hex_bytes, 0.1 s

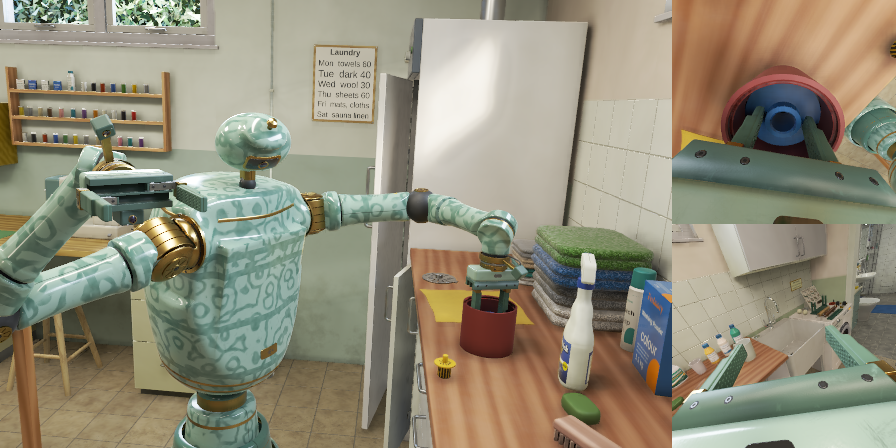R -220 134 673, 64 7 -77, -77 -1 -64, 110. L 378 479 1226, -1 100 -1, -98 -1 -19, 54. Base. Camera 558, 1 22 98, 100 -4 0

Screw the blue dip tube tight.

800800800800800800000802800769800800800819800800800
